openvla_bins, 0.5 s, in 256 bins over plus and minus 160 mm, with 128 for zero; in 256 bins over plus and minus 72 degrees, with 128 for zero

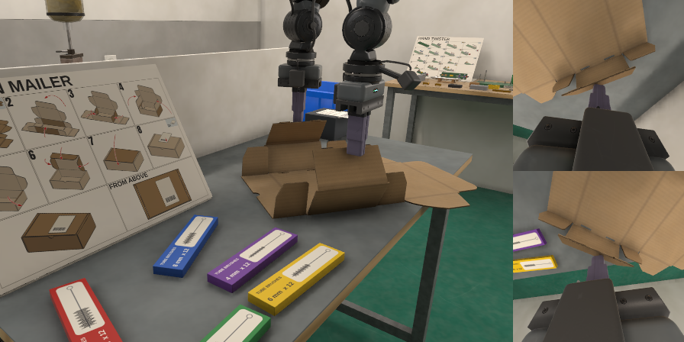R 183 -42 758, -1 94 34, 61 -27 75, 0. L 101 -130 994, -1 94 34, -95 -11 28, 0. Base. Camera 1099, 1 -94 -34

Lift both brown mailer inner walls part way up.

152 187 69 128 128 128 1 104 135 211 128 128 128 0 128 128 128
